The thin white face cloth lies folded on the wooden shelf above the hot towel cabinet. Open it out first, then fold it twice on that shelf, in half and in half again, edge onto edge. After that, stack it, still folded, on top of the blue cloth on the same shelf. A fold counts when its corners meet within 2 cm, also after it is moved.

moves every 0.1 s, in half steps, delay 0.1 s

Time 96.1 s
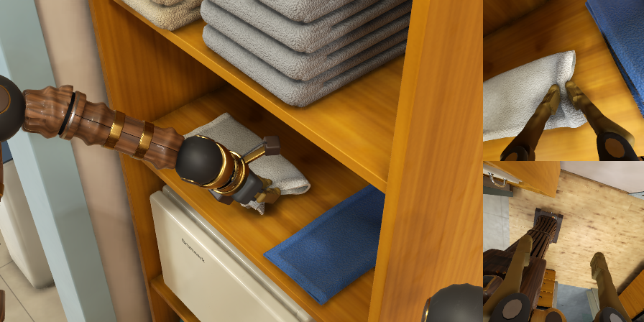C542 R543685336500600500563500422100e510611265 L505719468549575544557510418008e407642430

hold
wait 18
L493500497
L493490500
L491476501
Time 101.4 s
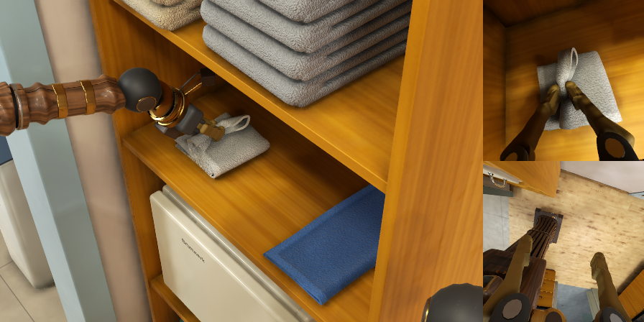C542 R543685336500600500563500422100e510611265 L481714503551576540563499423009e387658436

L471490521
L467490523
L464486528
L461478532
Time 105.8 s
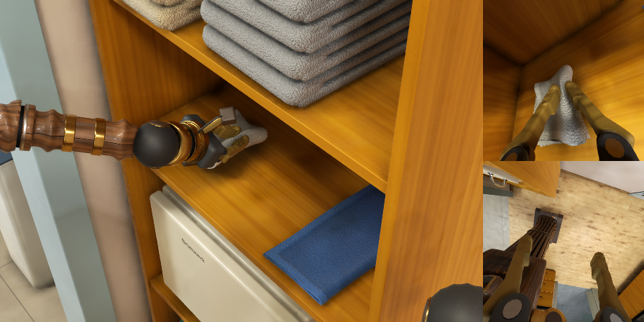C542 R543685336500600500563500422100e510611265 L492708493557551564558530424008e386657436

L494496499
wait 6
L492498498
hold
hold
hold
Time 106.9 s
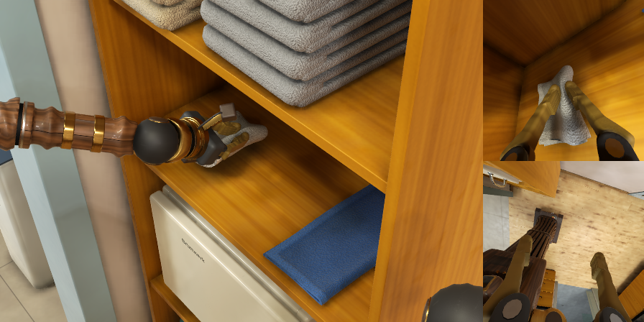C542 R543685336500600500563500422100e510611265 L492708493557551564558530424008e386657436

L512470478
L533444459
L551420443
L559414436
L563424431
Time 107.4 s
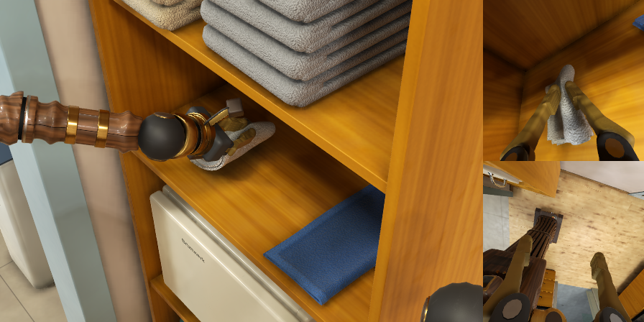C542 R543685336500600500563500422100e510611265 L497701489557551564558530424008e389652434

L567438426500498500500
L574462419
L581478415
L585492410
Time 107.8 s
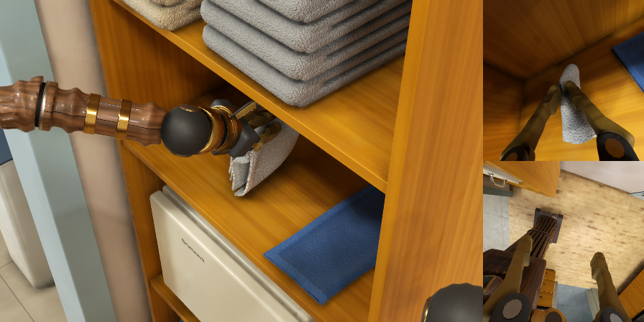C542 R543685336500600500563500422100e510611265 L509691476557551565559530425008e402642430

L585498410500498500500
L583504411
L579512413
L571528418
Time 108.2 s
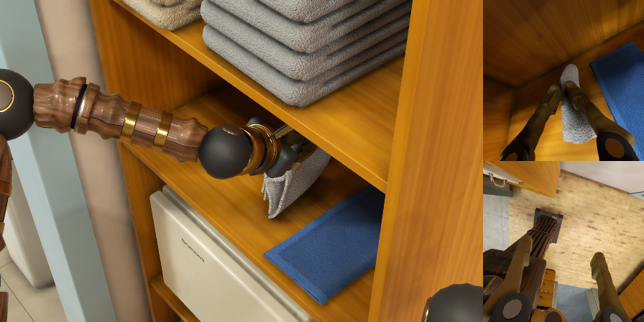C542 R543685336500600500563500422100e510611265 L523690463556551565559530425008e418638425

L562544422500500500500
L553556428
L550562430
L548562434
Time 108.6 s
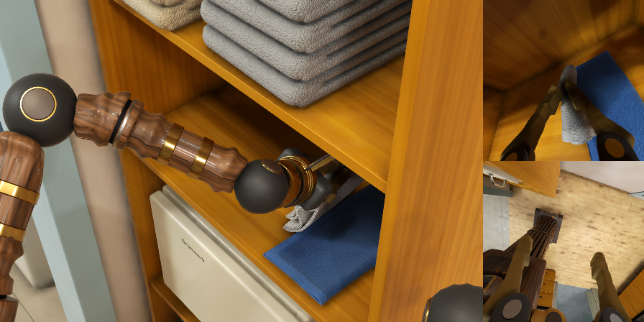C542 R543685336500600500563500422100e510611265 L533696453556551565559530425008e428638422

L545564437
L540560441
L536558446
L532546451
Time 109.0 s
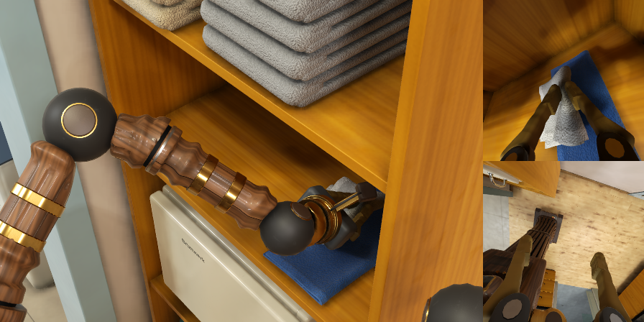C542 R543685336500600500563500422100e510611265 L541707442556551565559530425008e443643418

L528534455
L518520469
L509510480
hold
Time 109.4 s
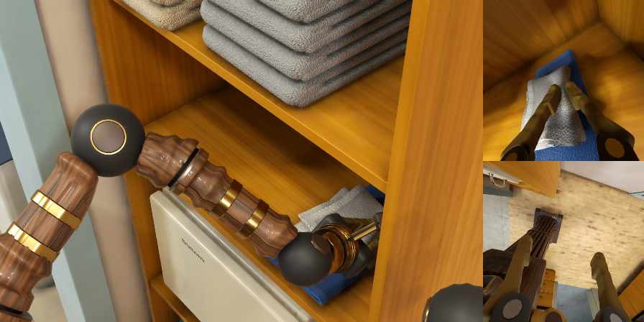C542 R543685336500600500563500422100e510611265 L546713436556551565559530425008e449646416

hold
hold
hold
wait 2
L497498495500500500520
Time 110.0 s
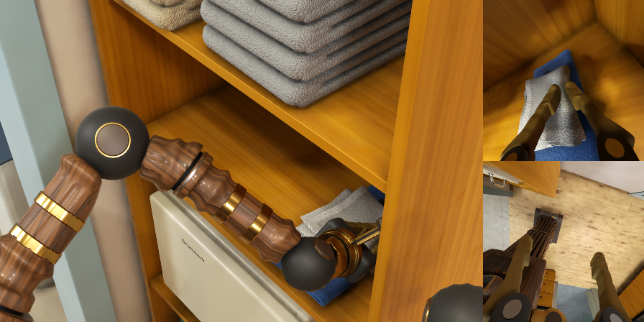C542 R543685336500600500563500422100e510611265 L547713435556551565559530425008e449646416

L500498493500500500528
L502498489
L502494489
L504476488
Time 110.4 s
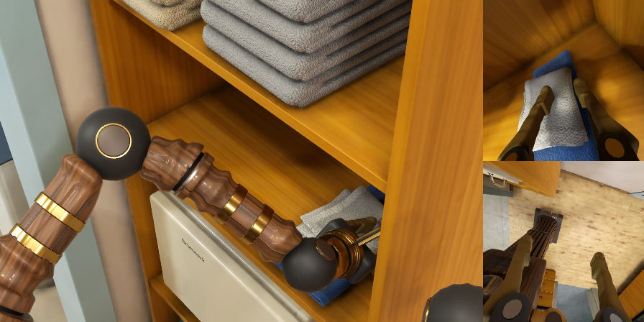C542 R543685336500600500563500422100e510611265 L547713435556551565559530425036e450646415

L501456490
L488434496496500500500
L467424505491500501500
L434432516479502501500
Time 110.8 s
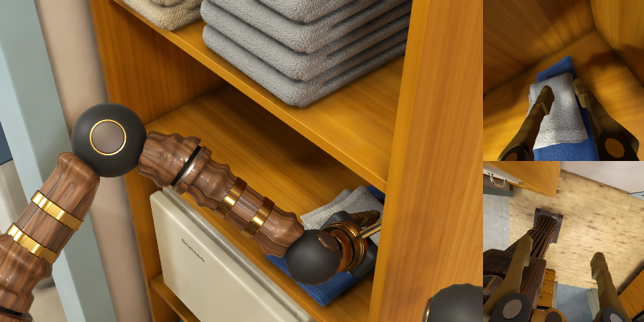C542 R543685336500600500563500422100e510611265 L547706434556552565559530425036e448643414

L404450524468502502503
L381468529461504502500
L371476529456504502504
L365480527454506503500
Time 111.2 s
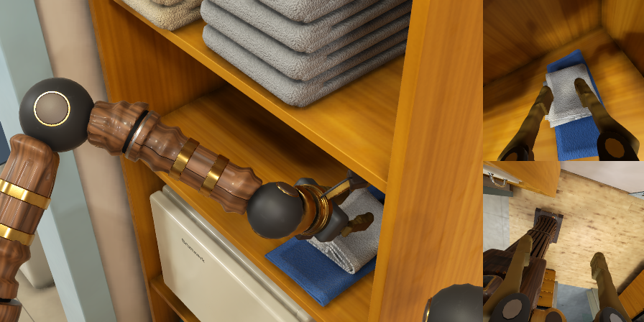C542 R543685336500600500563500422100e510611265 L531698439557563553557516420040e426638423

L371480526454506503500
L404486517466504503500
hold
hold
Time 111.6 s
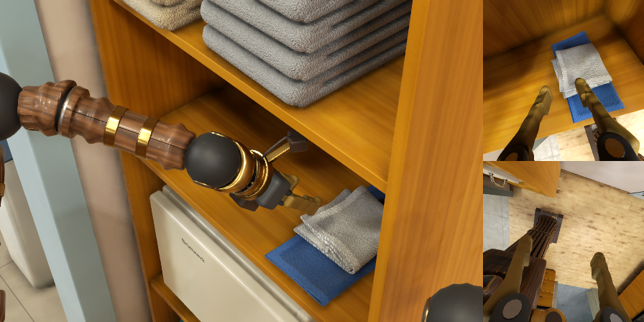C542 R543685336500600500563500422100e510611265 L515695442557573538555500417040e406641429

hold
hold
hold
L520520516496504500500
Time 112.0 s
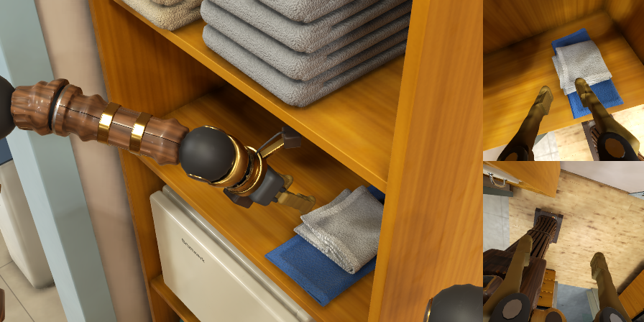C542 R543685336500600500563500422100e510611265 L514695442557574537555499417040e405641430

L547542532492508498500
L569562544487510499500
L573568546487510499500
L557562537492508498500
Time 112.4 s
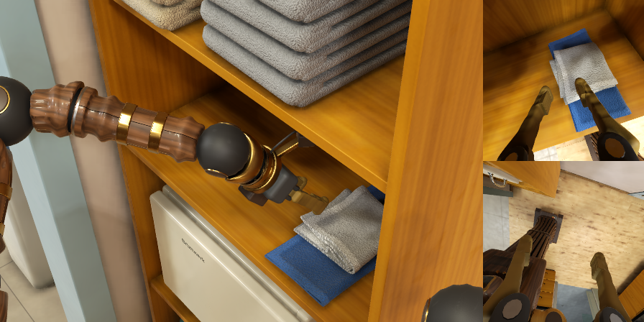C542 R543685336500600500563500422100e510611265 L522702447558575531552495415040e410644431

L538554526
L520546513
L512542507
L506528498499500498500
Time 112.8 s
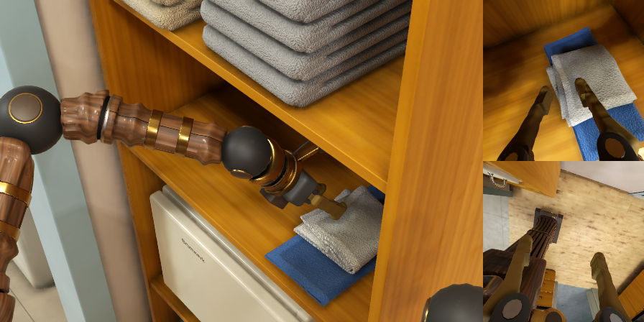C542 R543685336500600500563500422100e510611265 L529710452559576527549493413040e418650433

L503516493500500500486
L503504486
L502500482500500500460
L504498481
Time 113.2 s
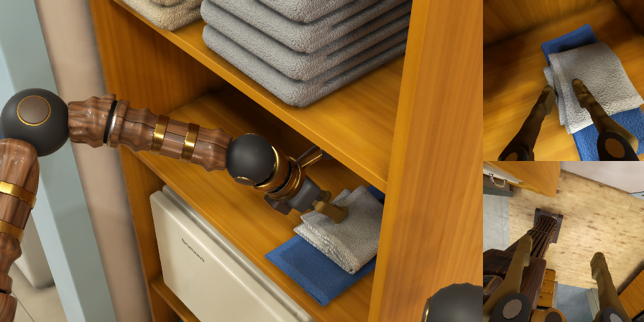C542 R543685336500600500563500422100e510611265 L530713451559576527549492413012e420651433

L504498483
L501498487
L498496489
L495486492
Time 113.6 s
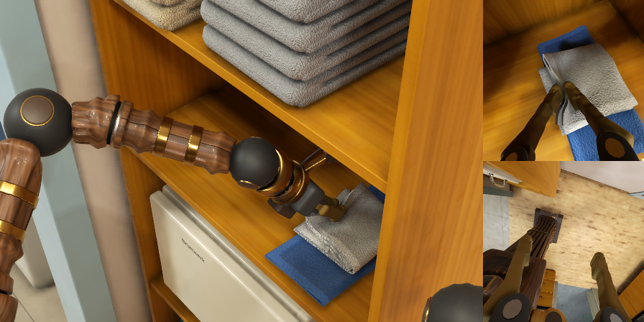C542 R543685336500600500563500422100e510611265 L531713450559576527549492413003e421651433

L490476492
L490476495
hold
hold
